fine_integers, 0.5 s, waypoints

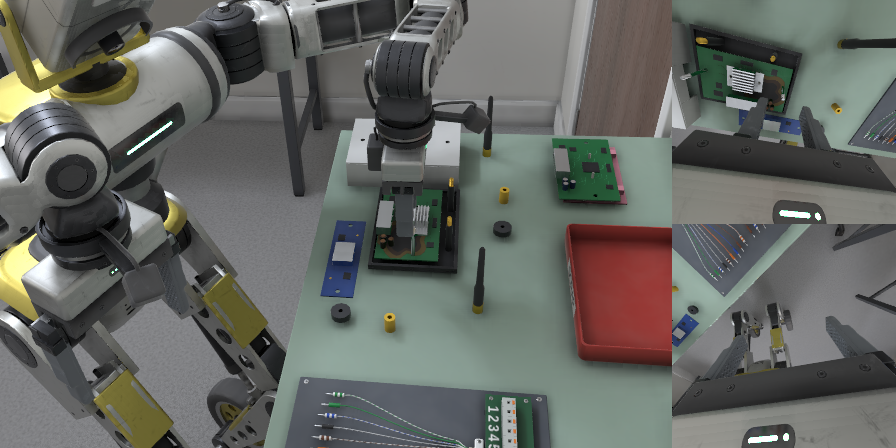R 301 -221 213, 0 0 -100, 0 -100 0, 110. L 356 175 93, 1 -1 -100, 44 -90 1, 46. Base. Camera 733 -459 725, -46 60 -66, 82 56 -7
30104,-22111,21258,-31400,9,10,11000,35644,17534,9310,30543,7030,119,4586,0,0,0

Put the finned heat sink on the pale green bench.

30103,-22104,21262,-31410,10,4,11000,33372,23947,9581,30579,7031,44,4586,3,-7,-4
